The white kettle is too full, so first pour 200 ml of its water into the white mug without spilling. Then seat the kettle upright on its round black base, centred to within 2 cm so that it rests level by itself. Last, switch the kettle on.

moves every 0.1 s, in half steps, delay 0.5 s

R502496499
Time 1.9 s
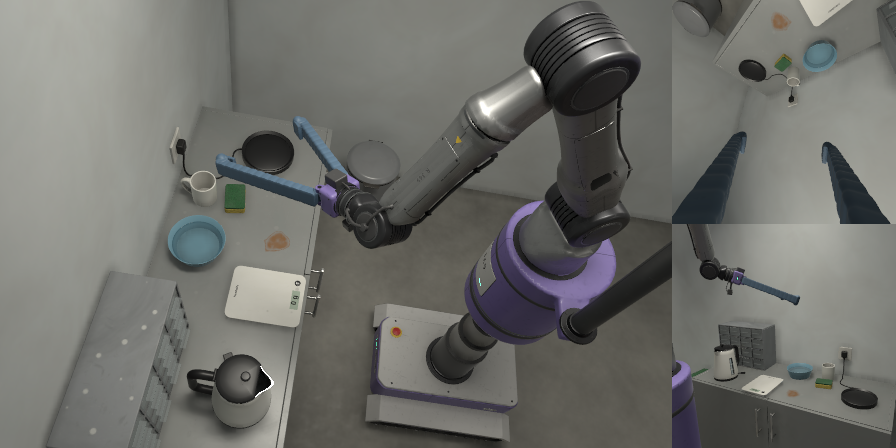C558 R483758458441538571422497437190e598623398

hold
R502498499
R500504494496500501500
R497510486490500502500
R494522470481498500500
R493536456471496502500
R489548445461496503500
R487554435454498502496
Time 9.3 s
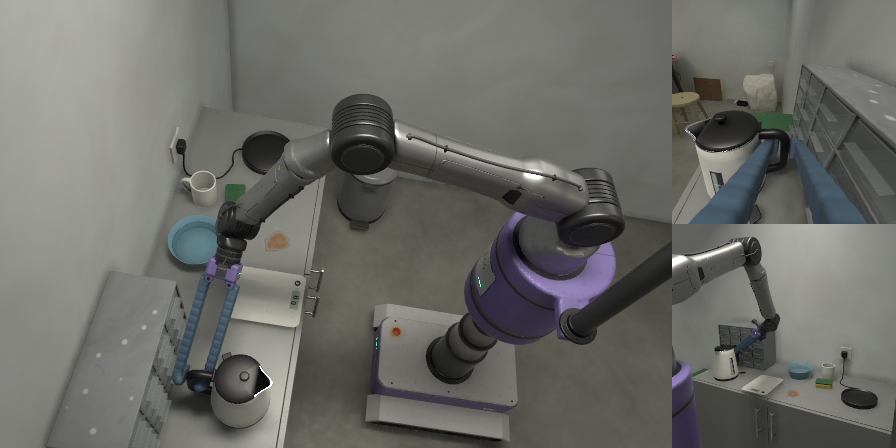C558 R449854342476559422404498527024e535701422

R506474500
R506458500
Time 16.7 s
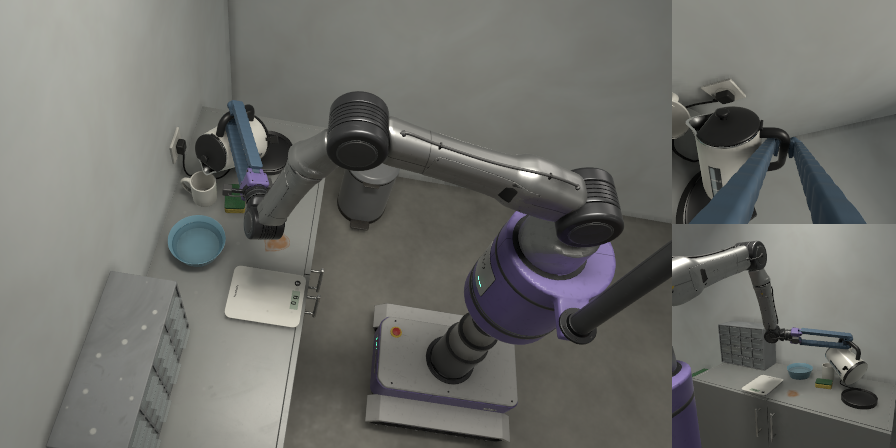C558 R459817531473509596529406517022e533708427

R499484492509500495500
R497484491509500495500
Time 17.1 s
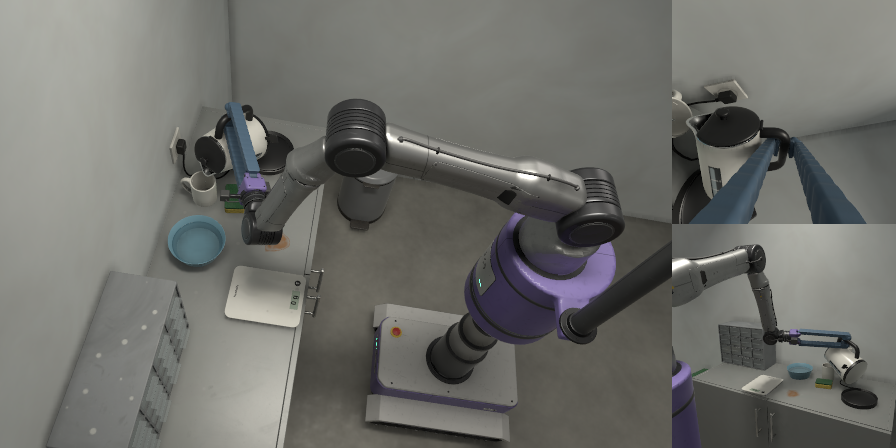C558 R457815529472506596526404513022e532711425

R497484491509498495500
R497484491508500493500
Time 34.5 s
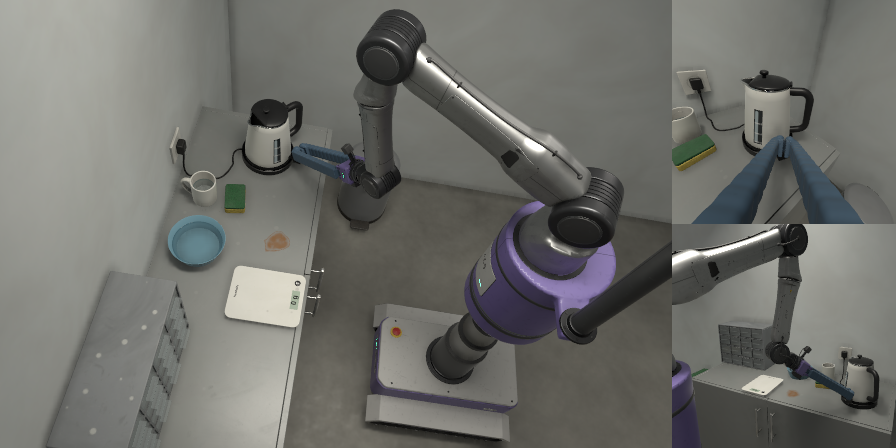C558 R513865539450559564579500562000e550696479

R502518499
R501520497
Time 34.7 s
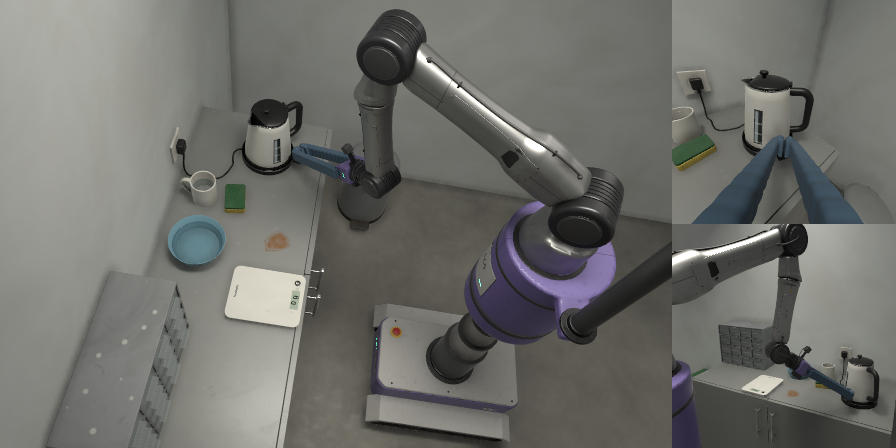C558 R513865539450559564579500562000e550696479

R501516497
R502516499
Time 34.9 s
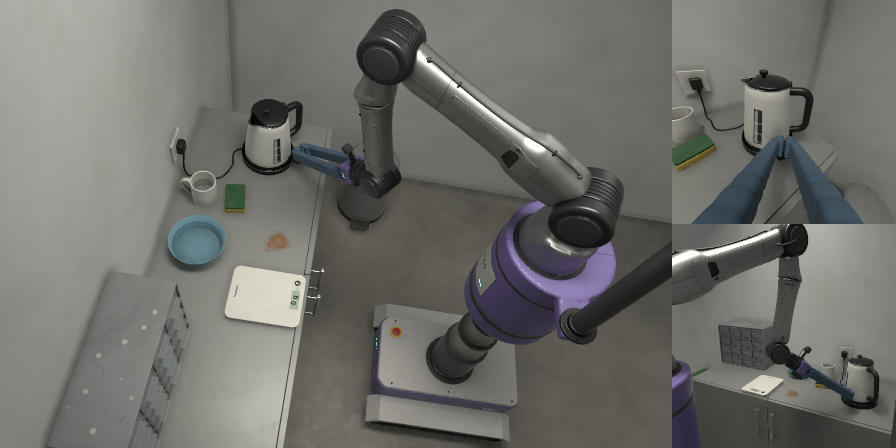C558 R513865539450559564579500562000e550696479

R503516501
R502508499
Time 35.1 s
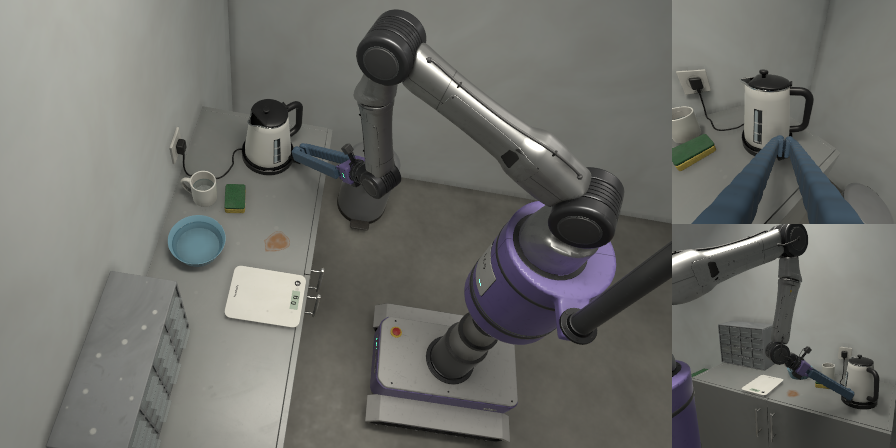C558 R513867539450559564579500562000e550698479

R502500499
R502484499
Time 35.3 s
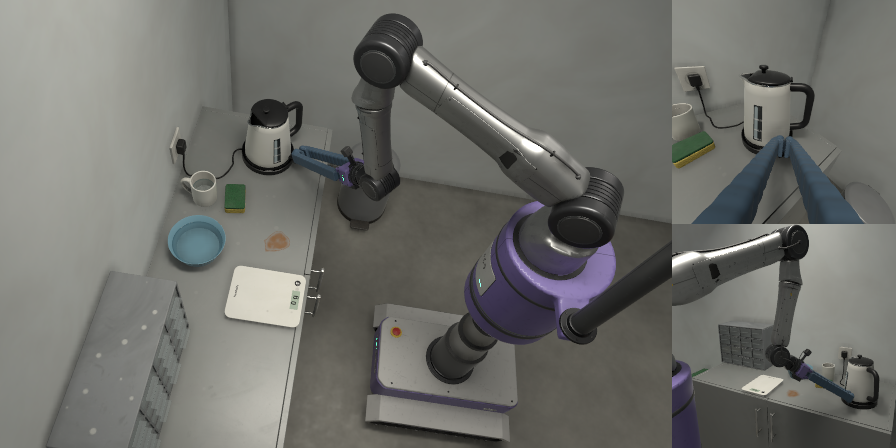C558 R513869539450559564579500562000e549701479

R503472501
R503468501
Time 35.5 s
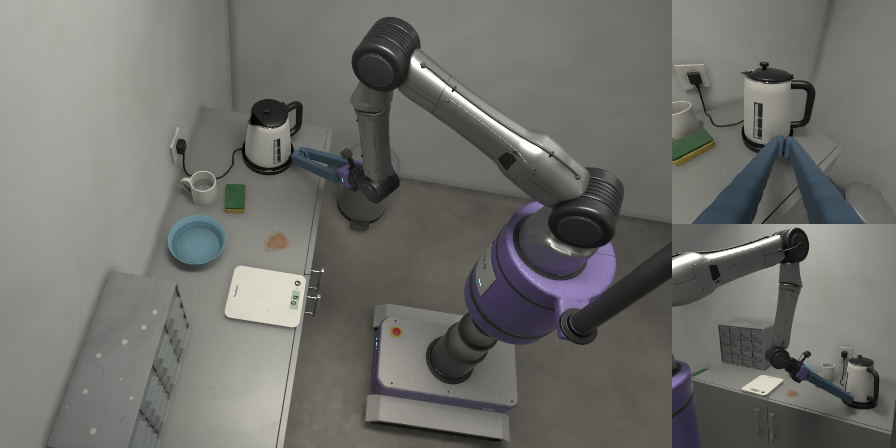C558 R513872539450559564579500562000e548703480

R502470499
R502480499
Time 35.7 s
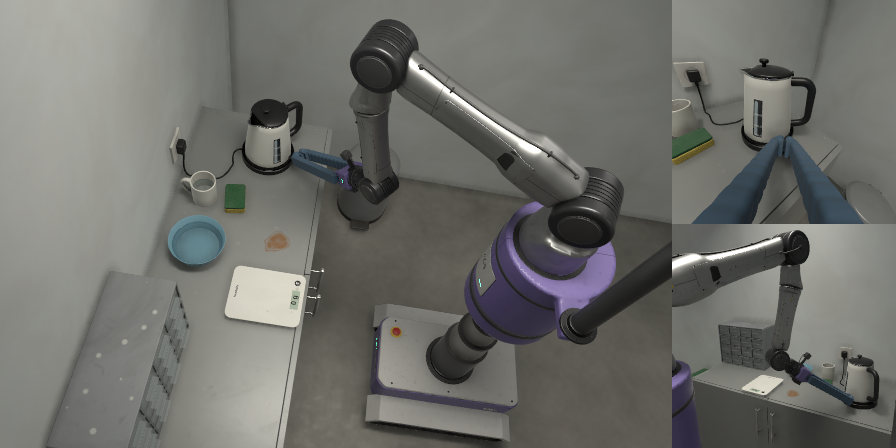C558 R513872539450559564579500562000e548703480

R500490500
hold
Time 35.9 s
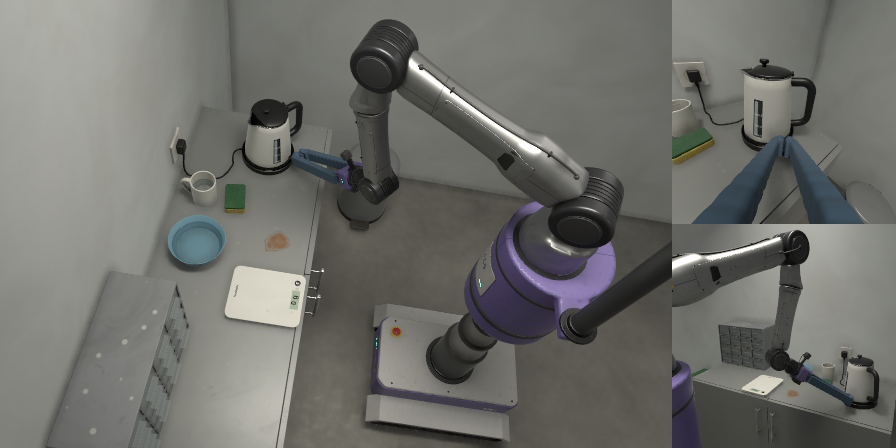C558 R513871539450559564579500562000e549701480

hold
R511486490500500500510
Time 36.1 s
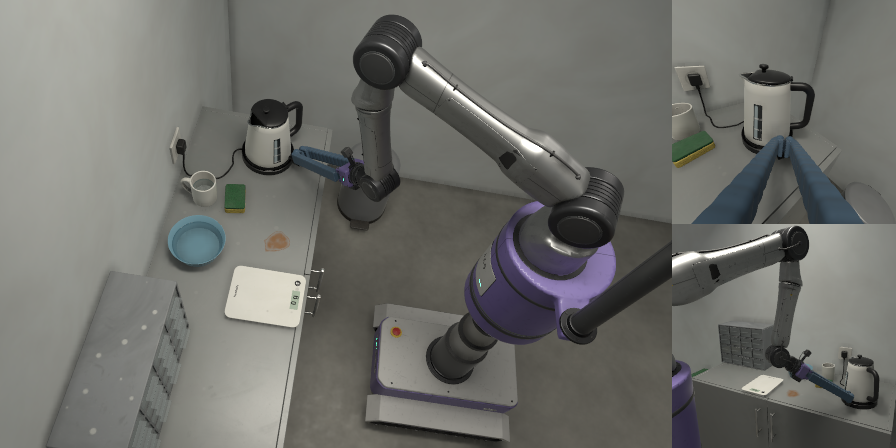C558 R513867539450559564579500562000e550697479

R524474479500500500519
R539460467
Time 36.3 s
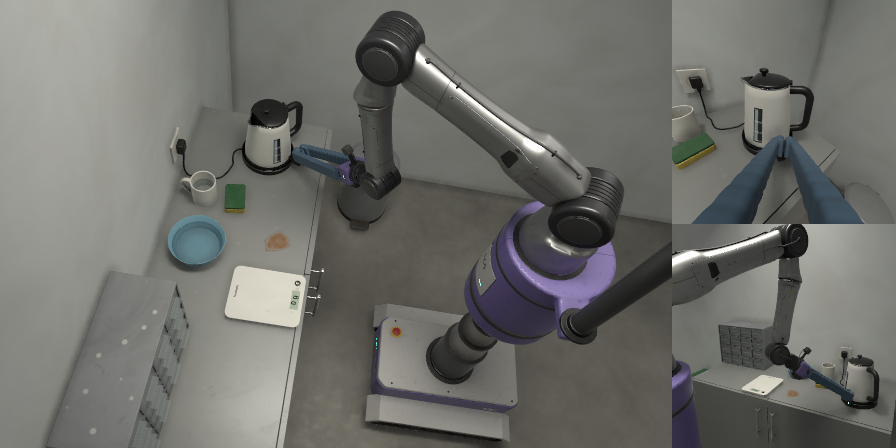C558 R513866539450559564579500562000e550696479

R546448458500500500527
R553434451
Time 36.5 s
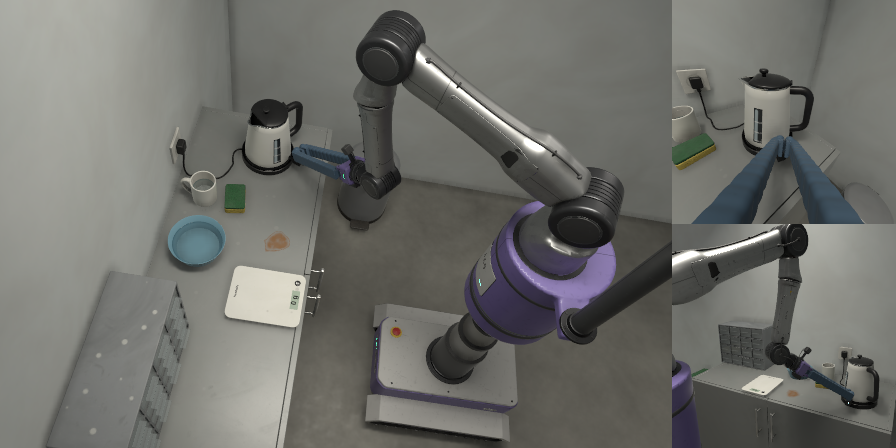C558 R513866539450559564579500562000e550697479

R556426448500500500540
R555416451500500500540
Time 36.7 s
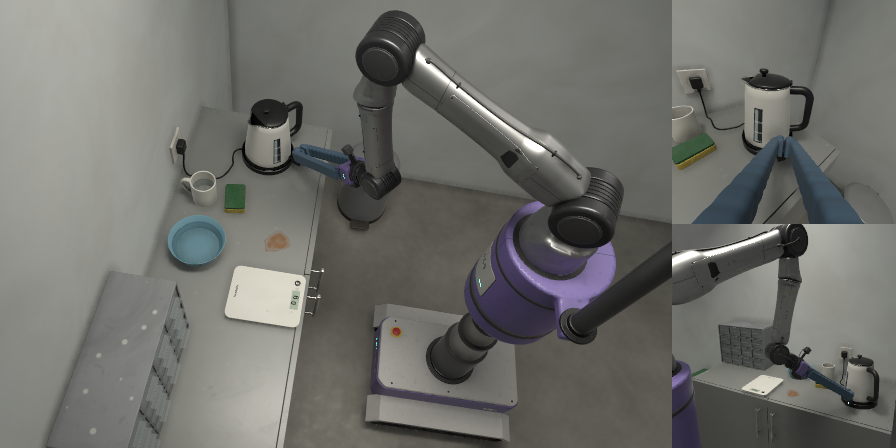C558 R514865538450559564579500562006e550694478

R545418460500502500540
R526448478502502499534
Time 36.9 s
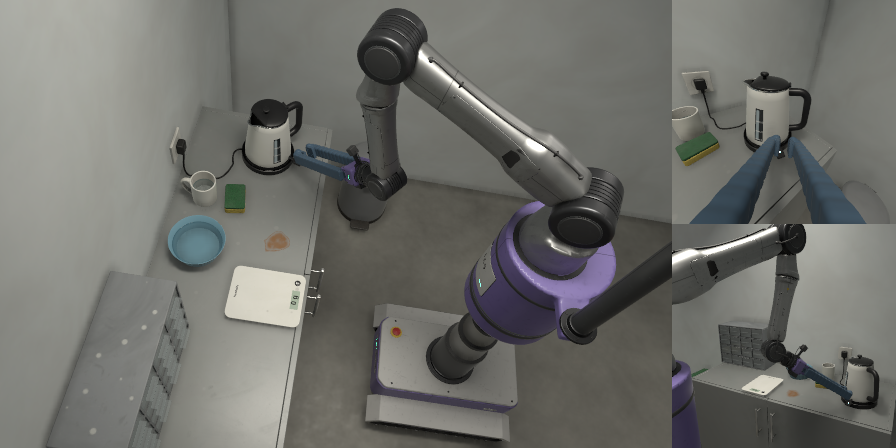C558 R519860534450559564579500562024e551690475

R508482493502502499500
hold
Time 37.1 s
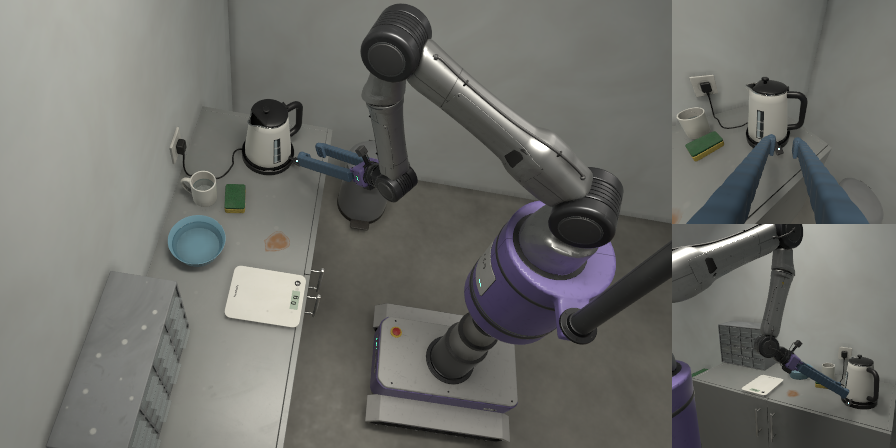C558 R524853528450559563578500562049e552684471

hold
hold
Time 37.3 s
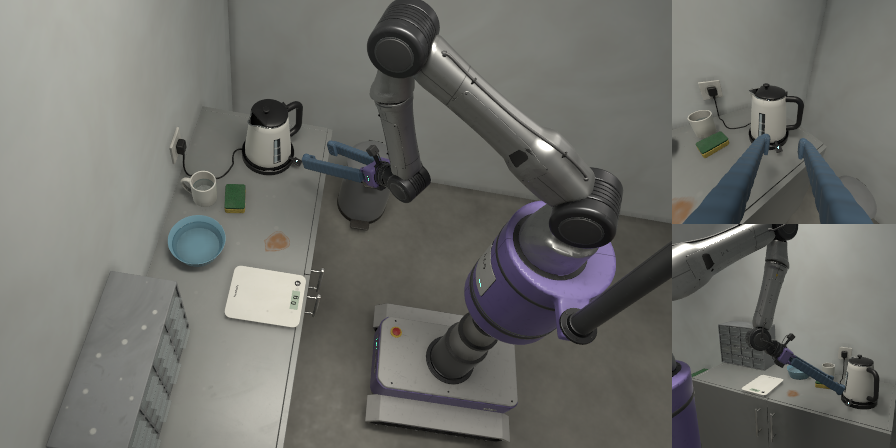C558 R530844523450559563578500562090e555675467

hold
hold
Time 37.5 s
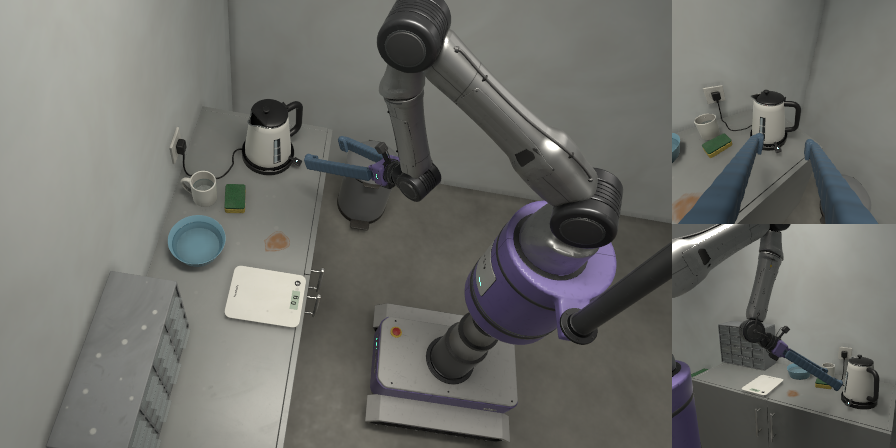C558 R532840521450559563579500562117e556673465

hold
hold
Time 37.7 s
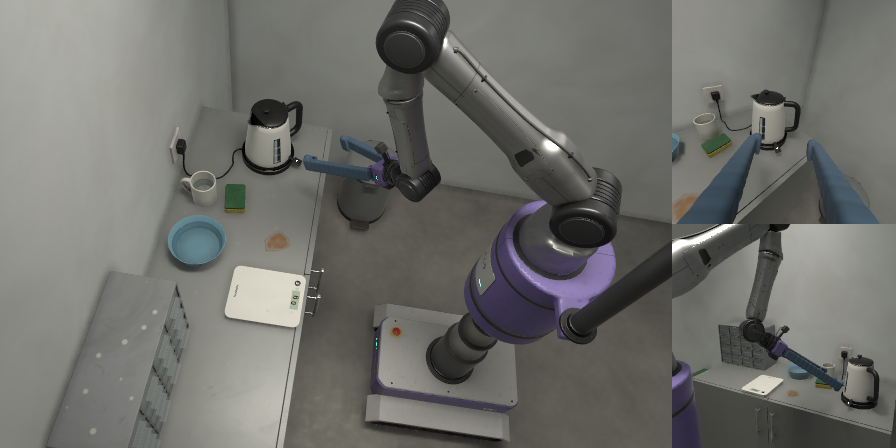C558 R532840521451559564579500562117e555673465

hold
hold
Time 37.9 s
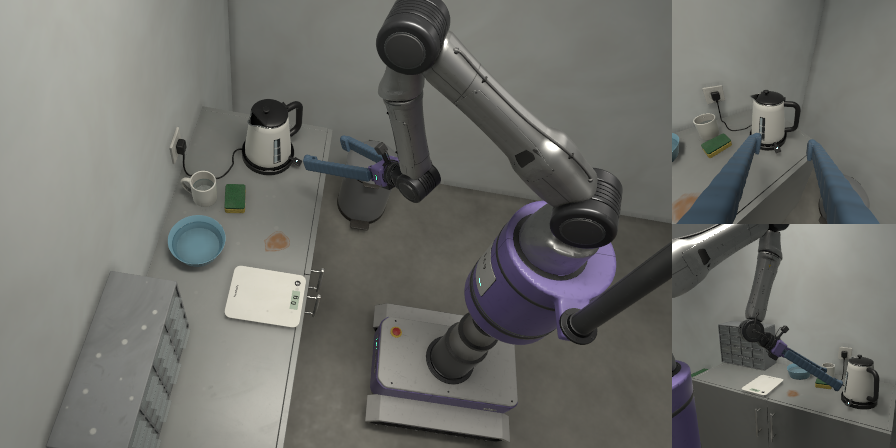C558 R532840521451559564579500562117e555674465

hold
hold
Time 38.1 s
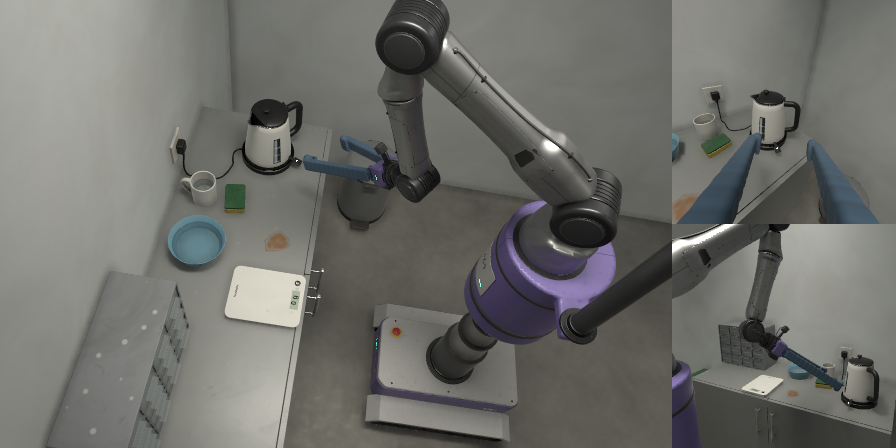C558 R532840521451559564579500561117e555674465

hold
hold
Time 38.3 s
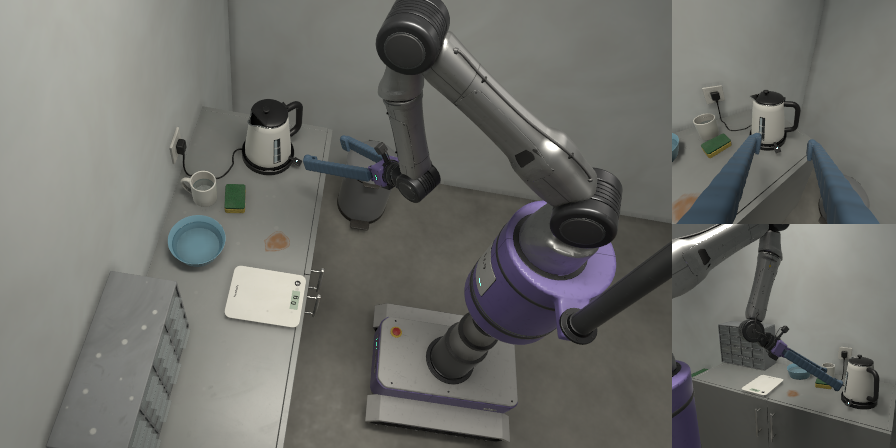C558 R532840521451559564579500561117e555674465

hold
hold
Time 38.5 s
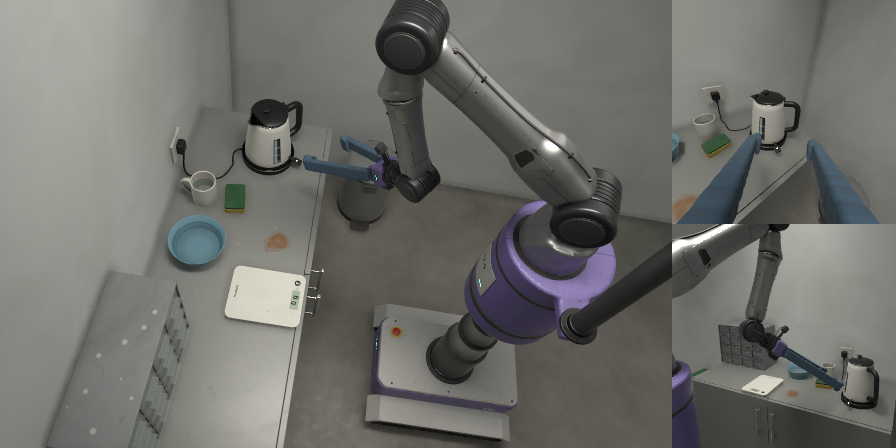C558 R532840521451559564579500561117e555674465

hold
hold
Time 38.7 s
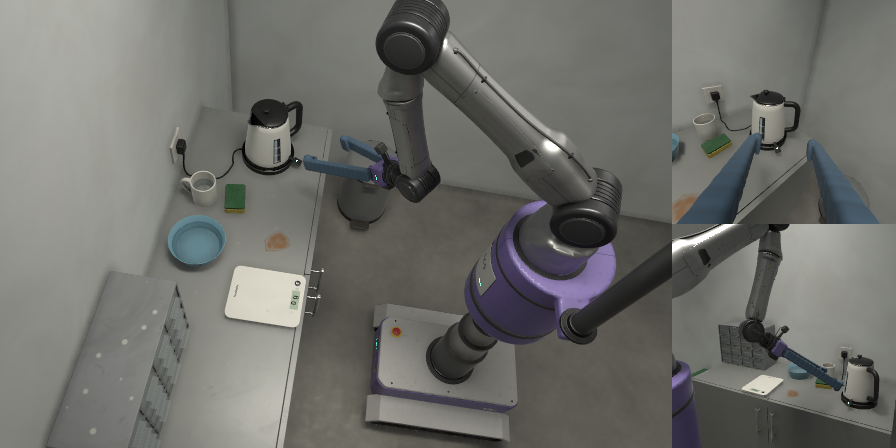C558 R532840521451559564579500561117e555674465

hold
hold
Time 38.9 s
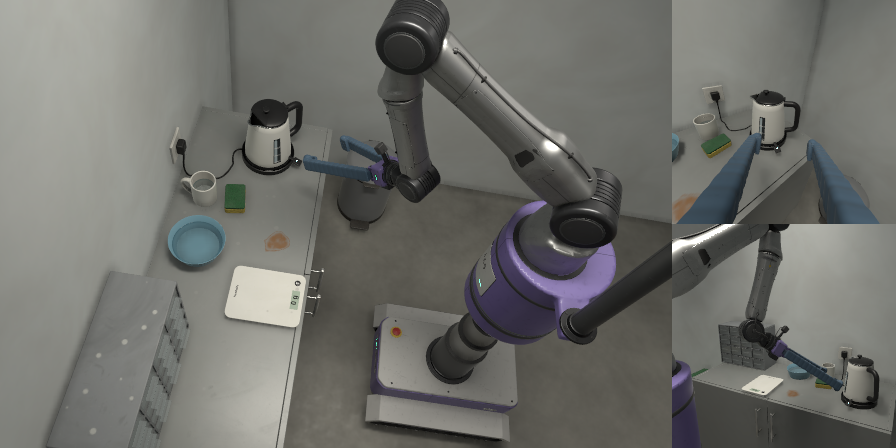C558 R532840521451559564579500561117e555674465

hold
hold
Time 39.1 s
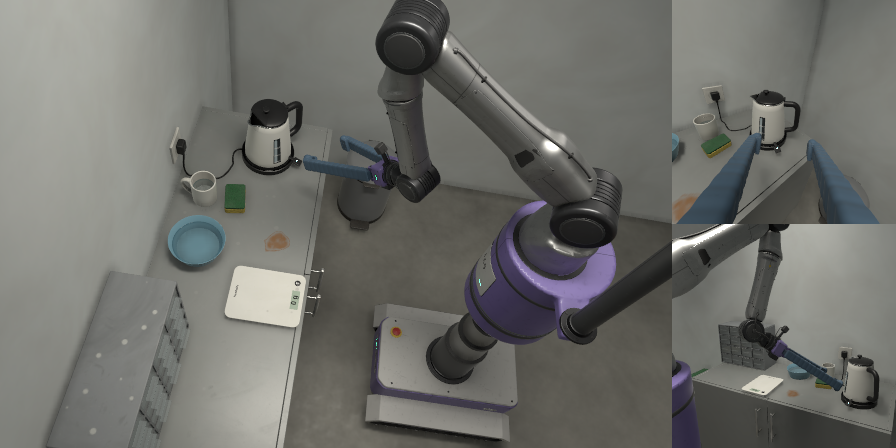C558 R532840521451559564579500561117e555674465

hold
hold
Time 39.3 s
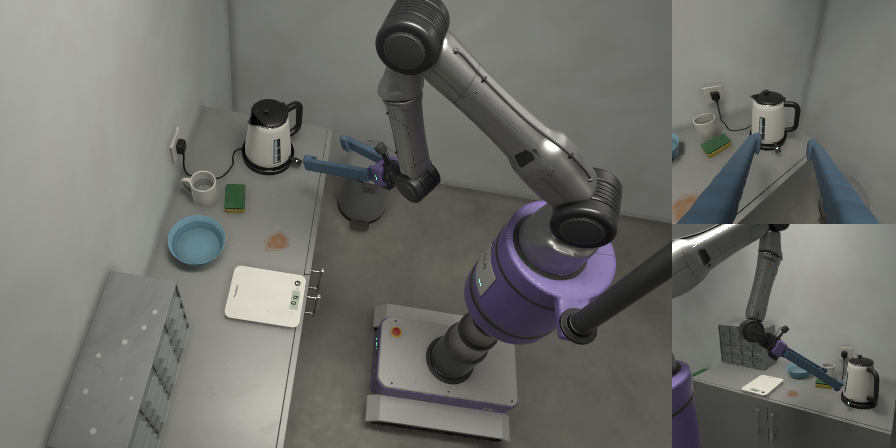C558 R532840521451559564579500561117e555674465

done
